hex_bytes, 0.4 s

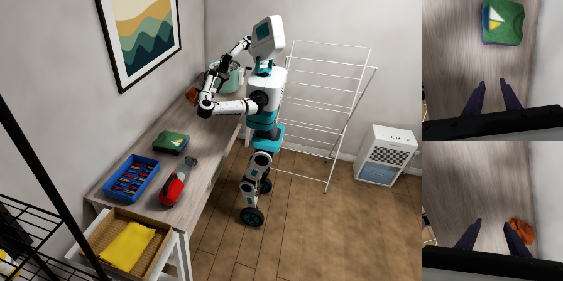R 19 876 1726, -35 93 14, -70 -35 62, 60. L -87 885 1488, -35 93 13, -92 -37 15, 40. Base. Camera 1111, 0 62 78, 100 0 0

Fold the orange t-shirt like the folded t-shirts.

76A8748A581E7D095B88E800800800800800800B038048007FF
